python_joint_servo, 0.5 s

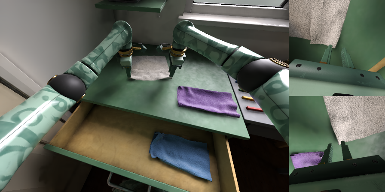R joints 99 18 -78 58 113 -111 -15, 684 -153 818, 6 1 -100, 100 -1 6, 25. L joints 88 2 -48 52 94 -131 -6, 681 86 818, 5 -1 -100, -100 -3 -5, 28. Torso joints 170. Base. Head 0 52. Camera 222 0 1193, 61 0 -79, 0 -100 0
right.servo_j([1.734, 0.313, -1.357, 1.004, 1.974, -1.946, -0.264])
right.gripper.move(0.025)
left.servo_j([1.536, 0.039, -0.829, 0.899, 1.635, -2.287, -0.102])
left.gripper.move(0.028)
torso.move(0.170)
base.move(0.000, 0.000, 0.000)
head.move(0.000, 0.908)

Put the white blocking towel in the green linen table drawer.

right.servo_j([1.706, 0.289, -1.350, 0.943, 1.921, -1.897, -0.318])
left.servo_j([1.536, 0.010, -0.835, 0.811, 1.546, -2.181, -0.204])
